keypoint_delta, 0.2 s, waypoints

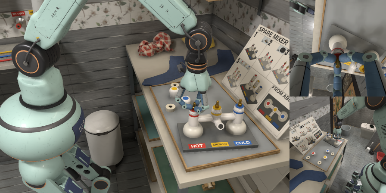R 136 519 708, 0 100 1, 100 1 -5, 9, tips 0 -13 132, 11 6 132, -11 6 132. Base. Camera 645, -3 54 84, 100 6 0

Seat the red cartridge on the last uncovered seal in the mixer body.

R500500500509500499491500500t500503498i497498498m504497497
